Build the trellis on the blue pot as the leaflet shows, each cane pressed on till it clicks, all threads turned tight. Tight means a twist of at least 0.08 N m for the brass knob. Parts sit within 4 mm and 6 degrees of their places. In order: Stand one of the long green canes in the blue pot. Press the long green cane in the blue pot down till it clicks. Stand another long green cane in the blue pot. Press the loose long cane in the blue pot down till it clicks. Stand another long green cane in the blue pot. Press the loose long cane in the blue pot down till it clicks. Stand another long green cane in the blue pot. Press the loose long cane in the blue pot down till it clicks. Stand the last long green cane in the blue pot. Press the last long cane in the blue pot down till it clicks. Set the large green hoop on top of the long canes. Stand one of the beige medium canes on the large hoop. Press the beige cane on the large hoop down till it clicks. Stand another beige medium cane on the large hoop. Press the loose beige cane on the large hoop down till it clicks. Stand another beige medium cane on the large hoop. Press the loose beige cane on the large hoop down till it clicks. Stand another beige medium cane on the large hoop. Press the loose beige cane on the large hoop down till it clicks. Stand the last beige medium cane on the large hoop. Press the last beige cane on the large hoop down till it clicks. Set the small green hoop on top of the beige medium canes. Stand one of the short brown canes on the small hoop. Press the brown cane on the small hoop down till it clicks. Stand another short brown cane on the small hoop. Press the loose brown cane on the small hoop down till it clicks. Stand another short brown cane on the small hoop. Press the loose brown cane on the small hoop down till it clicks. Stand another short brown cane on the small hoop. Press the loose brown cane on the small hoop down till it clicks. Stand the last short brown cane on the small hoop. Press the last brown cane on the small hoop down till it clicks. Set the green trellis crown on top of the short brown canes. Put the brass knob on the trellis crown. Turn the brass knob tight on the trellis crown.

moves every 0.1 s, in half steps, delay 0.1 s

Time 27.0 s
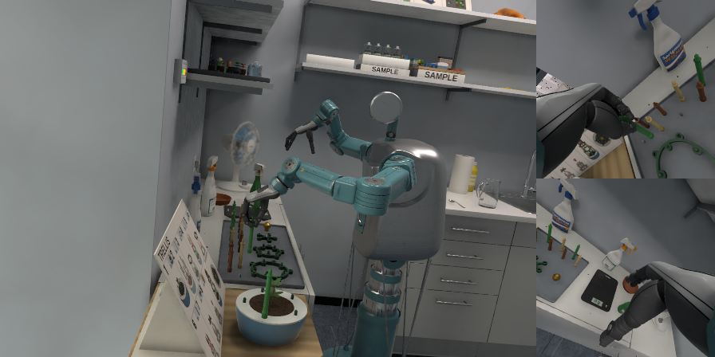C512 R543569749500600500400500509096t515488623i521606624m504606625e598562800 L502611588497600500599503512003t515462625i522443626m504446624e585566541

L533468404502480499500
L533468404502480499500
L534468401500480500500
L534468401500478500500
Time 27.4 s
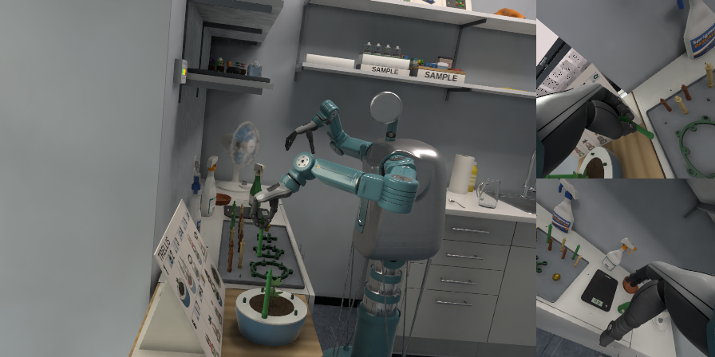C512 R543569749500600500400500509096t515488623i521606624m504606625e598562800 L509605568497600501597502526003t515462625i522443626m504446624e599561536

L533470404499478498500
L533468404499480498500
L532468402502480499500
L532468402502480499500e542494496
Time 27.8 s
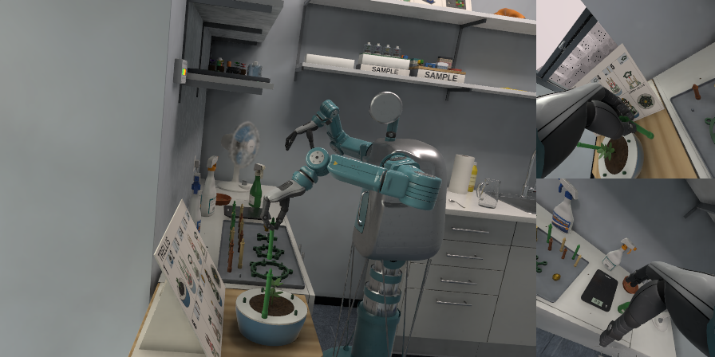C512 R543569749500600500400500509096t515488623i521606624m504606625e598562800 L516599549498600500592502539003t515462625i522443626m504446624e608558534

L533470404500480500500e536498498
L533470404500480500500e534498500
L534470401499482498500
L534474401499484498500
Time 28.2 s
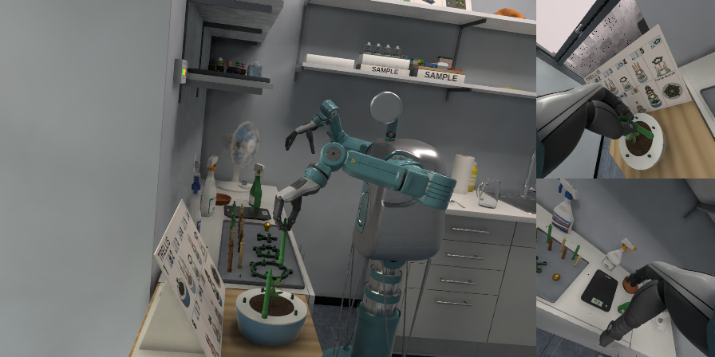C512 R543569749500600500400500509096t515488623i521606624m504606625e598562800 L524591526498600501585501553003t515462625i522443626m504446624e618556534

L532492402500484500500
L533518406500486500500
L528546420499490498500
L519572444500492500500
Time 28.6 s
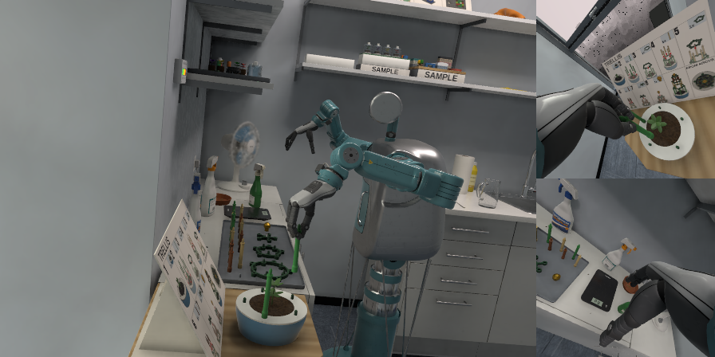C512 R543569749500600500400500509096t515488623i521606624m504606625e598562800 L531592506498600501578501562003t515462625i522443626m504446624e622556534

L509578469
L505566486
L502542496
L500520500
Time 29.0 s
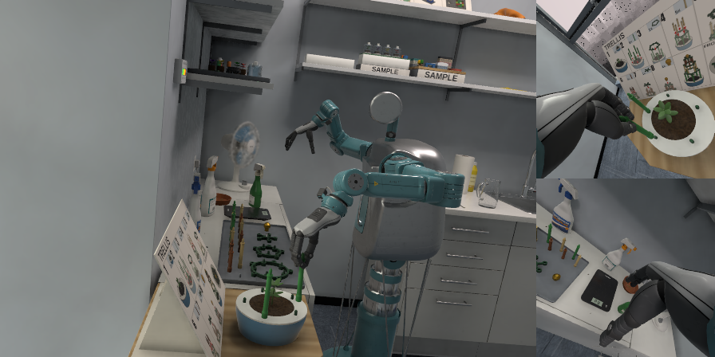C512 R543569749500600500400500509096t515488623i521606624m504606625e598562800 L533606500498600501577501564003t515462625i522443626m504446624e623556535

hold
hold
hold
L503502500498500504500
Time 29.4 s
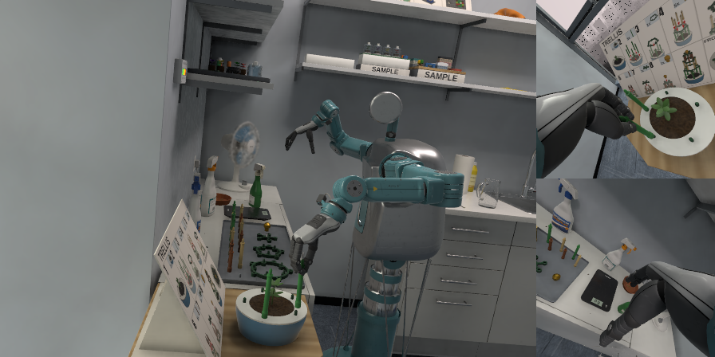C512 R543569749500600500400500509096t515488623i521606624m504606625e598562800 L533608500498600501577501564003t515462625i522443626m504446624e622556535

L503508500499498508500
L503514500
L503516500500500503500
L500516500
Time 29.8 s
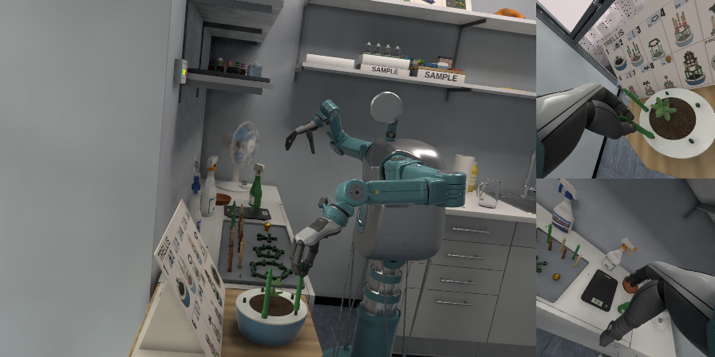C512 R543569749500600500400500509096t515488623i521606624m504606625e598562800 L533610500494600500576504565003t515462625i522443626m504446624e624555535

L500516500
Le503508500
L500504500
hold
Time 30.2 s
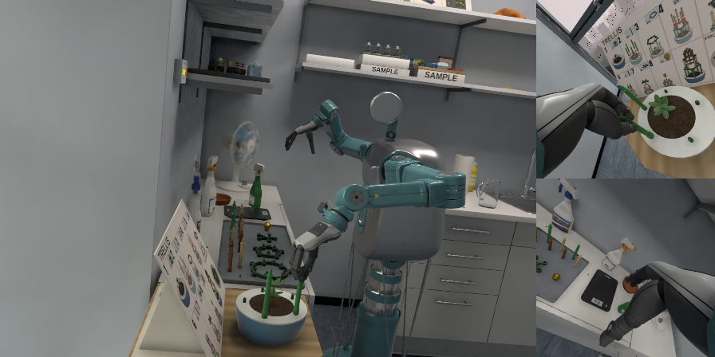C512 R543569749500600500400500509096t515488623i521606624m504606625e597563800 L533612500494600500576505564003t515462625i522443626m504446624e624556535

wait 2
L500498500t499499500i500502500m500502499
Lt500499500i500501500m500501500
L500496500t500501500i500499500m500499500
Li500498500m500498500
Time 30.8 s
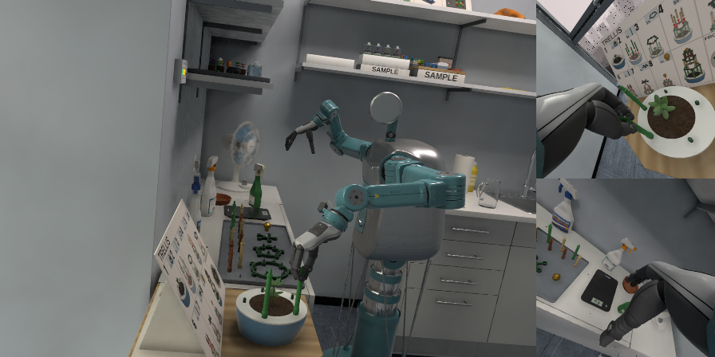C512 R543569749500600500400500509096t515488623i521606624m504606625e597562800 L533612500494600500576505564005t515464625i522443626m504445624e624556535

L500496500t500501500i500497500m500497500
Lt500502500i500496500m500497500
L500496500t500506499i500495499m500494500
L500494500499500498500t500505499i500497500m500495501
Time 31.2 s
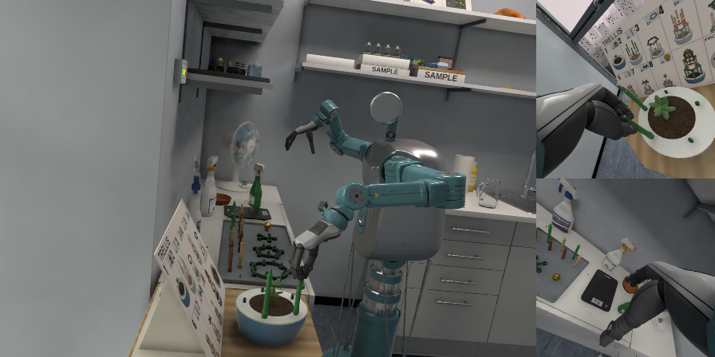C512 R543569749500600500400500509096t515488623i521606624m504606625e597562800 L533611500494600500576505564010t515465625i522439626m504442624e625556535

L499488498498500497500i500499500
L499484498495500494500t500501500
L499482498
L498484501
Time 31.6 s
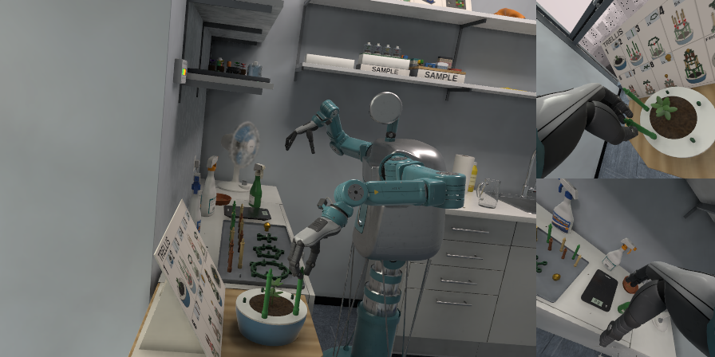C512 R543569749500600500400500509096t515488623i521606624m504606625e597562800 L533609499497600498576504564017t515470624i522437625m504438625e624556535

L498490501m501500500
hold
L500500500
hold
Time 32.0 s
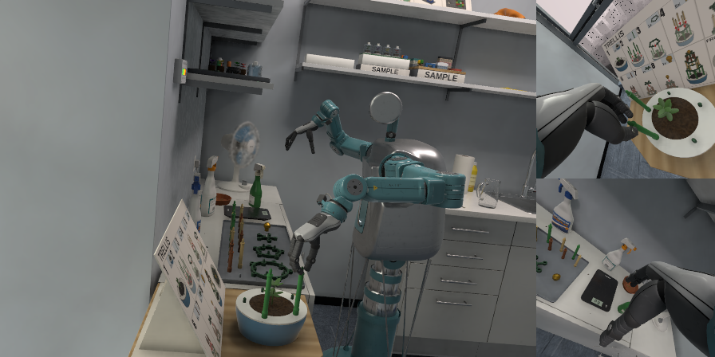C512 R543569749500600500400500509096t515488623i521606624m504606625e597562800 L533607499497600498576504564017t515469625i522437625m504438625e624556535

hold
Lt500494500i499505500m500504500
hold
Li500506500m500504500
Lt500495500i500506500m500504500
Lt500495500i500506500m500504500
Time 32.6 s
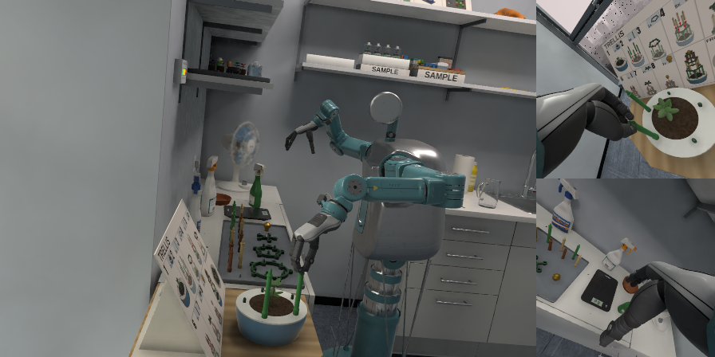C512 R543569749500600500400500509096t515488623i521606624m504606625e597562800 L533607499497600498576504564007t515464625i521443626m504442625e624556535

Lt500495500i500506500m500504501
Lt500500499i500502499m500505500
Lt501498499i500502499m500503500
Lt501493498i500505498m500500499
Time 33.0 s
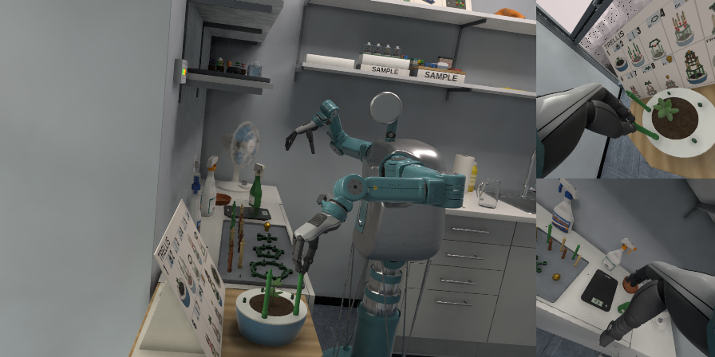C512 R543569749500600500400500509096t515488623i521606624m504606625e597562800 L533607499497600498576504564001t514463625i521446626m504447626e624556535

hold
hold
L500502500
L500508500
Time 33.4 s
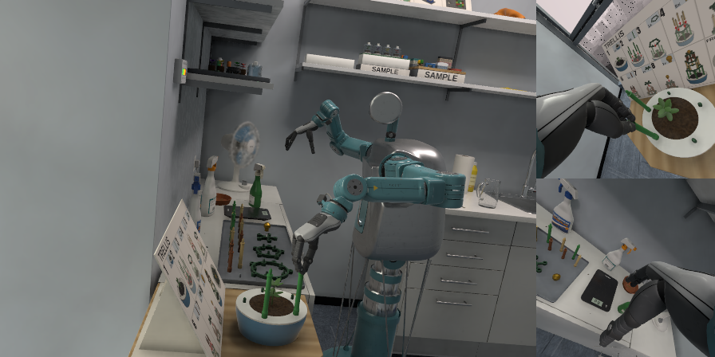C512 R543569749500600500400500509096t515488623i521606624m504606625e597562800 L533607499497600498576504564000t514460624i522447626m504445625e624556535

L500514500
L502520499
L502526499
L502530499500500497500
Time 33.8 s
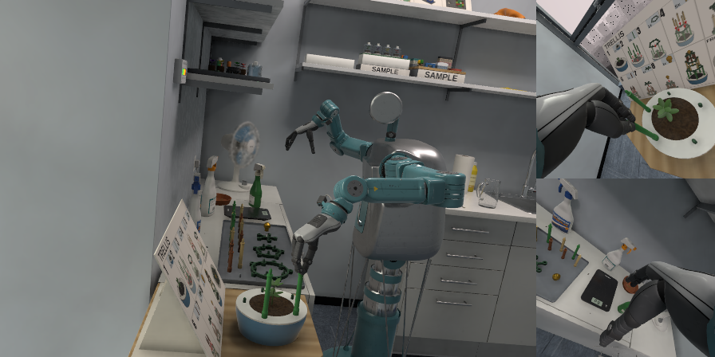C512 R544569750500600500400500509096t515488623i521606624m504606625e597562800 L533608499496600497576505564000t514460624i522448626m504446624e624556535

L503534500
L503536500
L504536499
L503532498
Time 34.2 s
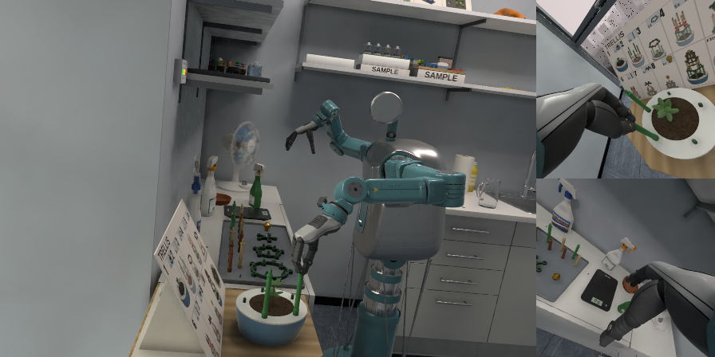C512 R544569750500600500400500509096t515488623i521606624m504606625e598562800 L533608500495600496576506564000t514461625i522448625m504446623e624556535

L502522499
L500514497
L500506497
L500502497
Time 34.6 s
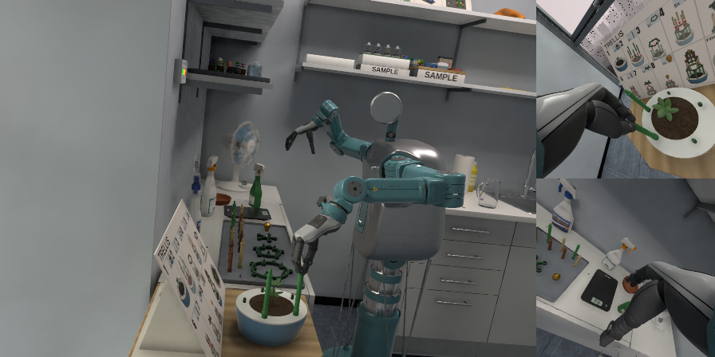C512 R543569750500600500400500509096t515488623i521606624m504606625e597563800 L533608499497600497576504564000t514461625i522448626m504446624e624556535

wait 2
Lt501496499i499503499
L499502498t500499500i500501500
L499500498t500501500i500499500
Lt500501500m500498500
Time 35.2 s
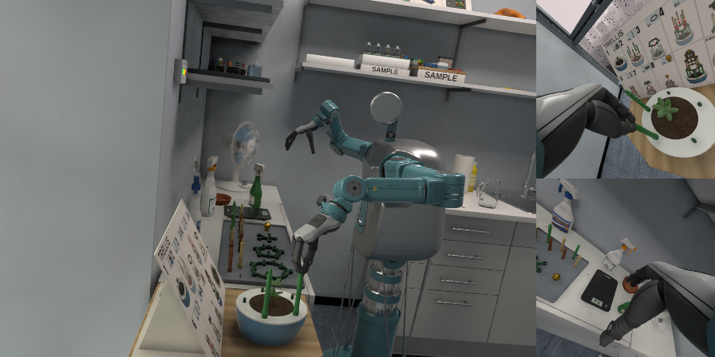C512 R543569749500600500400500509096t515488623i521606624m504606625e597562800 L533608499497600497576504564000t514462625i522448626m504446625e623556535

L502498499t500502500i500498500m500497500
Lt500502500i500497500m500497500
L500496500t500505499i500492499m500494500
L498490501t501508499i500487499m500491500
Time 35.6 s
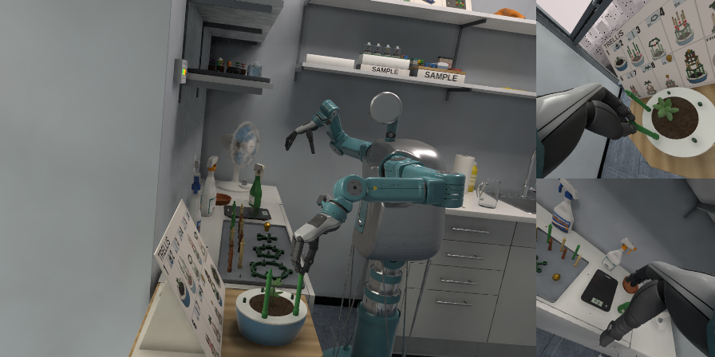C512 R543569749500600500400500509096t515488623i521606624m504606625e597562800 L533607499497600497576504564007t514465625i522444625m504442624e623556535

L496470508i499490500m500493501
L492454523500504500500t501504500i499495501
L481466556500508500500
L469488587500510500500i500501500
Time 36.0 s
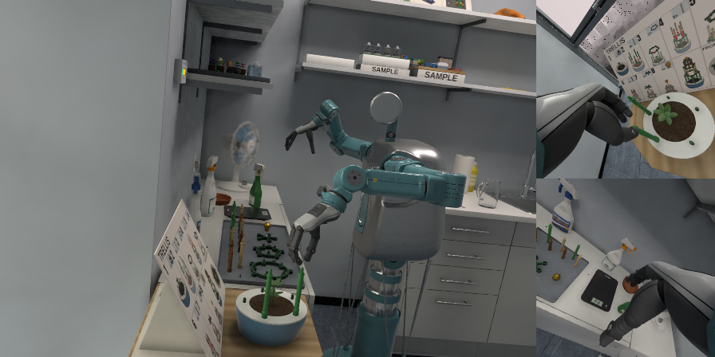C512 R543569749500600500400500509096t515488623i521606624m504606625e597562800 L532601503497600497577504563021t515471624i521434626m504435625e623555535

L462502604500512500500
L462508607500514500500
L464510606500518500500
L462512607502518499500
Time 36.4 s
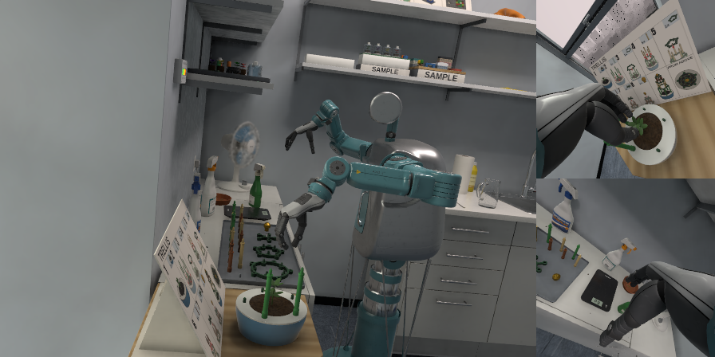C512 R543569749500600500400500509096t515488623i521606624m504606625e597562800 L523601527497600497584504554021t515471624i521435625m504435625e618556534

L462510607502520499500
L462510607500520500500
L464510606500522500500
L462510607501522502500
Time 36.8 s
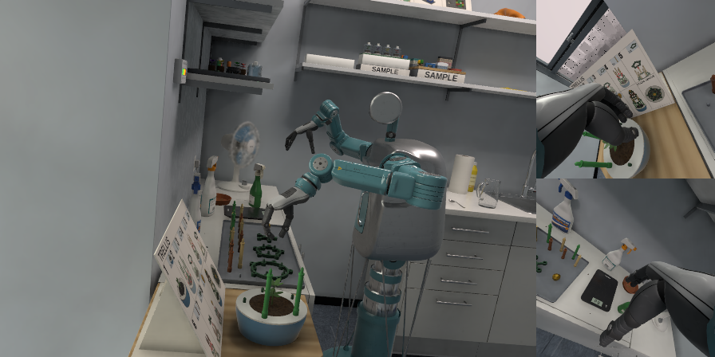C512 R543569749500600500400500509096t515488623i521606624m504606625e597562800 L516603547497600498590504543021t515471624i521435625m504435625e611558534

L462512607500522500500
L462512607500524500500
L464510606502524499500e430516519
L464510606502522499500e426510524
